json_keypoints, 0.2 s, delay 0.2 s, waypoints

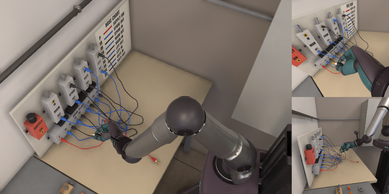R 599 -15 211, 77 9 -63, 13 -99 1, 2, tips 16 35 124, 16 58 126, 7 45 63, -10 43 56, -22 41 51. Base. Camera 245 507 1280, 16 -57 -80, -96 -27 0
{"arm": {"points": [506.1, -26.6, 285.9, 597.3, -4.4, 210.4, 600.2, -26.1, 210.8], "thumb": [16.4, 34.9, 124.4], "index": [15.7, 58.1, 125.8], "middle": [6.9, 45.4, 62.9], "ring": [-9.8, 42.9, 56.3], "little": [-22.2, 41.5, 51.2]}, "base": [0.0, 0.0, 0.000]}

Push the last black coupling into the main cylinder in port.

{"arm": {"points": [617.1, -21.1, 374.9, 695.0, -27.5, 283.3, 690.7, -47.4, 283.3], "thumb": [17.4, 45.9, 120.4], "index": [17.7, 47.1, 121.8], "ring": [-9.9, 42.2, 56.9], "little": [-21.9, 41.5, 51.1]}, "base": [-0.3, 0.0, 0.000]}
